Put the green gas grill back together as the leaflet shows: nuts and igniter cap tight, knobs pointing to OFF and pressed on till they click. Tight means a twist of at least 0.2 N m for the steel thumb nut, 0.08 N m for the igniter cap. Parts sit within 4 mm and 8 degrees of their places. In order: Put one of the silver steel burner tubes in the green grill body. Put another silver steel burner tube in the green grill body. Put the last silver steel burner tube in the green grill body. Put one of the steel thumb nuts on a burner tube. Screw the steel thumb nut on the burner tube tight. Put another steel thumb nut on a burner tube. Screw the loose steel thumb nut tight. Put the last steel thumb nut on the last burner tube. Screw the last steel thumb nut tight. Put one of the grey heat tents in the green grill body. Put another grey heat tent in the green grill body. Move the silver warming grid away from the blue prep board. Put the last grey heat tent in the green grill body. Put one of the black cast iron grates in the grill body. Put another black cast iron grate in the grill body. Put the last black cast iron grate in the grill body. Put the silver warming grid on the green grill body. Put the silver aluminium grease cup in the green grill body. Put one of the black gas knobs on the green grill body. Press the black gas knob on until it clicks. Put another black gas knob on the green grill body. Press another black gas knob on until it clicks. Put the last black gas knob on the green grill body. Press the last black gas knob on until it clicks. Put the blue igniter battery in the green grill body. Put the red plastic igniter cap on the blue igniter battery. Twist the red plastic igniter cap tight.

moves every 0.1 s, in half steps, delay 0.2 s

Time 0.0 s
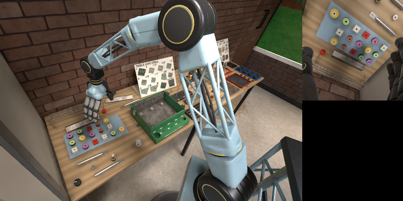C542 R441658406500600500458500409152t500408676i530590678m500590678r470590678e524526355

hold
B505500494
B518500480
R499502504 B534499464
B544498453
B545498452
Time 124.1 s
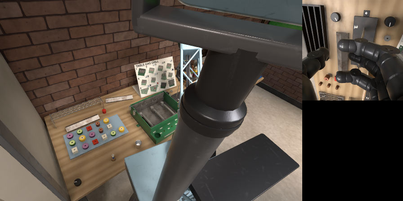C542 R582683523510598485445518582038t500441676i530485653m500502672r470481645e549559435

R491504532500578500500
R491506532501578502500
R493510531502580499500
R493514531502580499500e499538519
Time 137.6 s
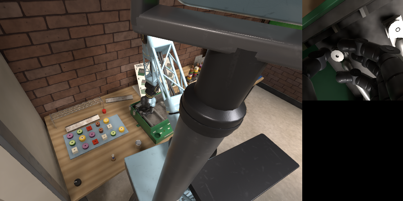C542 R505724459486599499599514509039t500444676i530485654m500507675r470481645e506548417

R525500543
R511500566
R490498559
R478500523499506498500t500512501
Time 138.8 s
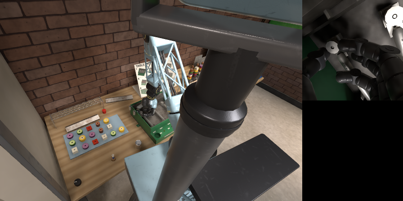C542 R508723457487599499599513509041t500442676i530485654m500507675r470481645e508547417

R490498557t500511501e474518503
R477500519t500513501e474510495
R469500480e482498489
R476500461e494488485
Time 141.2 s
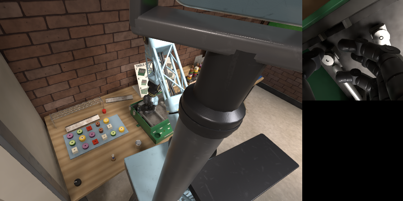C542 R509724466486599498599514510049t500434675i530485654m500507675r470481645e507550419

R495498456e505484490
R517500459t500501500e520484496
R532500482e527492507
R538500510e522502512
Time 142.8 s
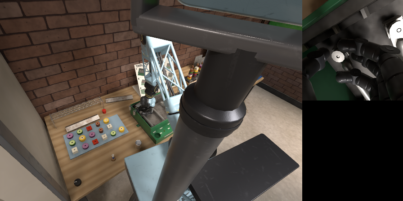C542 R504724461487599498599514509041t500442675i530485654m500507675r470481645e504549417

R509500481
R521500467
R534498482
R539500512
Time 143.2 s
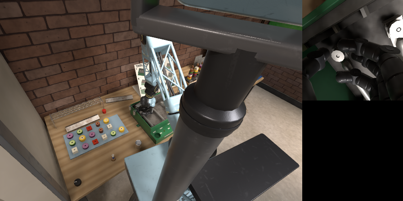C542 R505724459487599498599514509041t500442675i530485654m500507675r470481645e505548417

R525502543t500501500
R510500564t500506500
R489498555
R477502519t500513501
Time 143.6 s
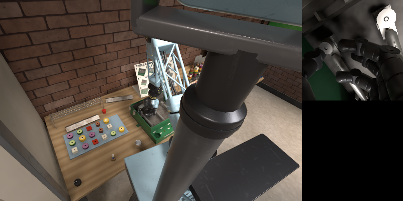C542 R510724459486599498598514511051t500432674i530485654m500507675r470481645e509548419

R470500482
R474500462
R495500456
R517500459
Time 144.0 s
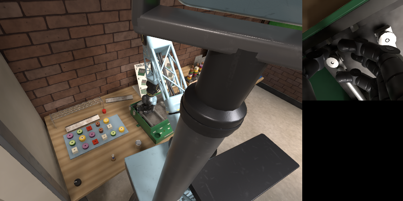C542 R506724464486599498599514509042t500441675i530485654m500507675r470481645e505550418

R532498482
R538500510
R527500542t500501500
R511500566t500506500e481524512
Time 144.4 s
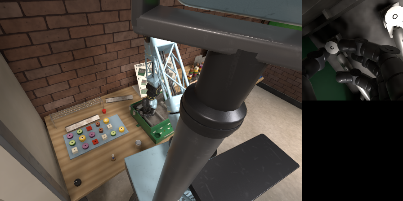C542 R508724457487599499599514509042t500442675i530485654m500507675r470481645e509547418

R490498557e468520503
R477500519t500514501e472510496
R470500482e482496489
R474500462e494488485
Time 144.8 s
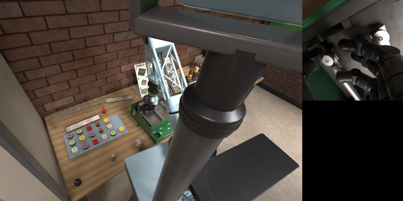C542 R509724466486599498599514510049t500434674i530485654m500507675r470481645e506550419

R495500456e512484490
R515500460e524484497
R532498482e529490506
R538500510e522502512
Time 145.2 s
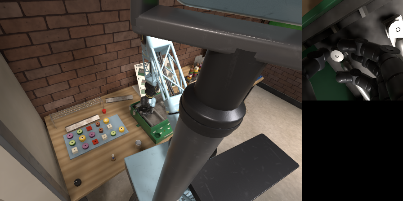C542 R505724459487599498599513509041t500442675i530485654m500507675r470481645e505549417

R527500542t500501500
R511500566t500506500
R490498557
R477502521t500513501
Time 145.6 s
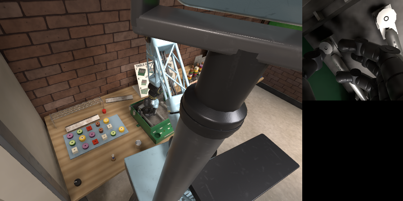C542 R510724459486599498598514511051t500432674i530485654m500507675r470481645e509548419

R470500482
R474498462
R497500453
R515500458
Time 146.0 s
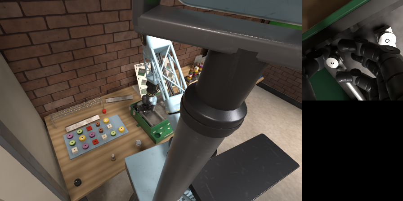C542 R506724464486599498599514509042t500441675i530485654m500507675r470481645e504550418

R531500485
R537500512
R527500542
R512500563t500506500
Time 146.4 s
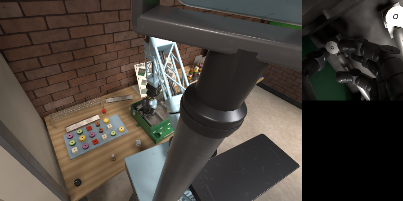C542 R508724457487599499599514509042t500442675i530485654m500507675r470481645e509547418

R491498555
R477500519t500514501
R470500482
R474500462t500504500
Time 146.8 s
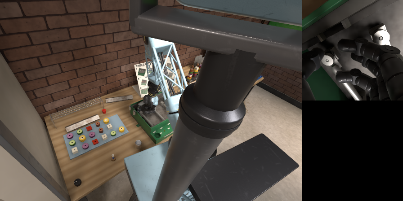C542 R509724466486599498599514510049t500434674i530485654m500507675r470481645e507550420

R495500456
R517500459
R532498482
R537500512e518502511
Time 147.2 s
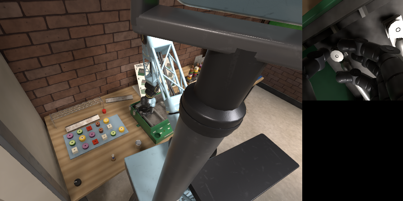C542 R505724459487599498599513509041t500442674i530485654m500507675r470481645e506549417

R525500543t500502500e498516513
R511500566t500507500e482524511
R492498557e474520503
R479500521t500513501e474510495
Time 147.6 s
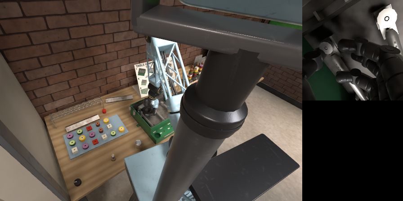C542 R510724459486599498598514511050t500433674i530485654m500507675r470481645e509548419

R470500482e483496491
R474500462e494488487
R495500456e512484490
R515500460e524484497
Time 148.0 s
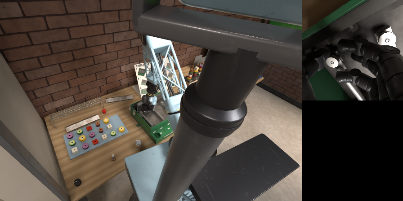C542 R506724464486599498599514509042t500442674i530485654m500507675r470481645e504550419

R532498482e529490506
R539500512e522502512
R527500542t500501500
R511500566t500507500
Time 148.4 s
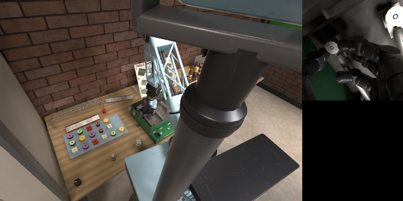C542 R508724457487599499599513509041t500442674i530485654m500507675r470481645e508547418

R490498557
R477502521t500513501
R470500482
R473498464
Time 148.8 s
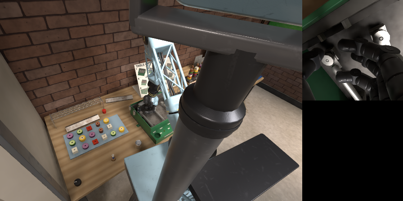C542 R509724466486599498599514510049t500435674i530485654m500507675r470481645e506551420

R486500473
hold
R500500500
hold
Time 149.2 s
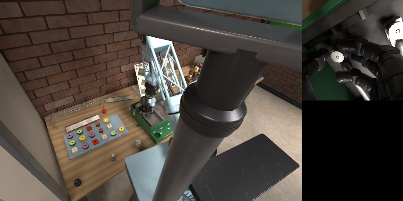C542 R505724461487599499599514509042t500442674i530485654m500507675r470481645e504549417

R503498497
R509500481
R520500469
R533500484
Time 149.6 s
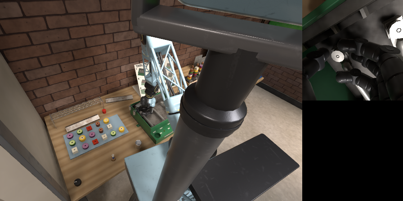C542 R505724461486599498599514509042t500442674i530485654m500507675r470481645e504549417

R539500512
R525500543t500501500
R510500564t500507500
R490498557
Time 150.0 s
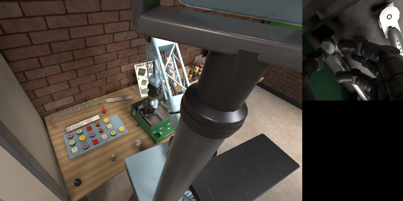C542 R510724457486599498599514510046t500437674i530485654m500507675r470481645e510548419

R478500523t500513501
R470500482
R474500460
R495500454
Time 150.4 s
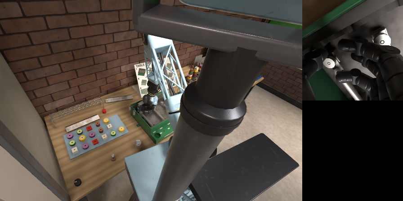C542 R508724466486599498599514510044t500440674i530485654m500507675r470481645e506551419

R517500459
R532498482
R538500510e518502511
R524500533t500501500e501512510
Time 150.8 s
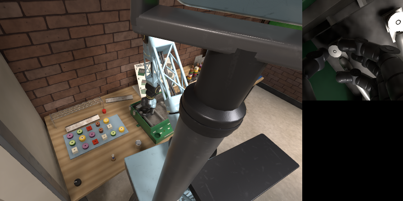C542 R507724457487599499599513509042t500441674i530485654m500507675r470481645e507548418

R511500545t500507500e490516509
R507498540e489512505
R511498530t500510501
Rt500512501
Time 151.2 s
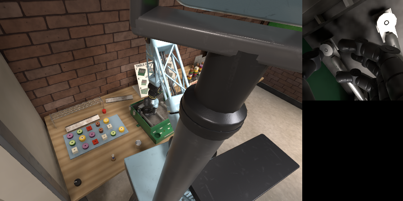C542 R510725459486599497598514512052t500431674i530485654m500507675r470481645e509549419

hold
hold
R513500515
R509502524t500513501
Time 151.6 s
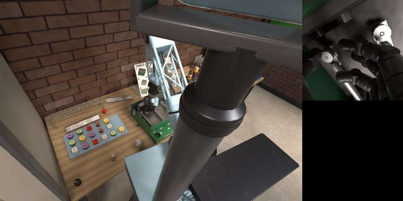C542 R510724463486599498598514511056t500427673i530485654m500507675r470481645e508550420

R491502519t500512501
R471500502500494500500
R462490484499464504500
R468484476498436509500
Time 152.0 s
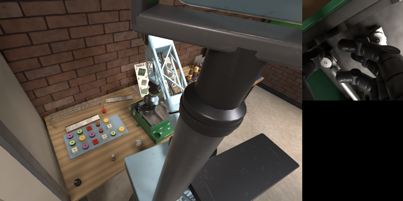C542 R510724466486599498599514509049t500434674i530485654m500507675r470481645e507551420

R483488484498450507500
hold
R498500499
hold
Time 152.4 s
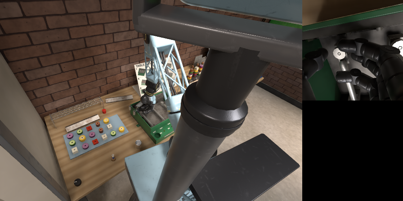C542 R504722462484598493590518540044t500439674i530485654m500507675r470481645e508549419

hold
hold
Rt500518501m500488493
Rt500513503m500488494
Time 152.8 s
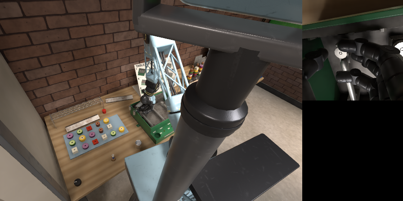C542 R503722462484598492590518540044t500439674i530485654m500507675r470481645e508549419

Rt500517501m500488493
Rt500516500m500491494
Rt500518499m500489492
Rt500519498m500489492
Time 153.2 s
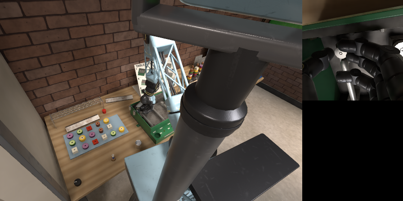C542 R503722462484598492590518540021t500452676i530485654m500497669r470481645e508549419

Rt500518498
Rm500488492
hold
hold
Rt500516500m500489493
Rt500515500
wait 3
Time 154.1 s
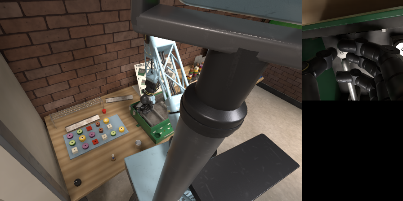C542 R503722462483598492590518541017t500457679i530485654m500497669r470481645e508549419

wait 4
R499506498501510498500
R496508495501520498500
R491508492499524498500
R490508493499524498500
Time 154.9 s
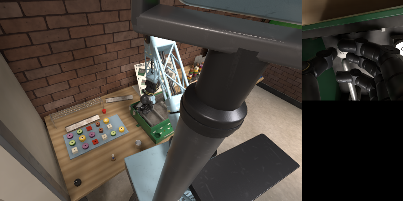C542 R503722462483598493591518538017t500457679i530485654m500497669r470481645e508549419

R490508493500526500500t500513498m500487492
R490508493500526500500
R490510493499524498500t500511499m500484491
R490510493499524498500t500512499
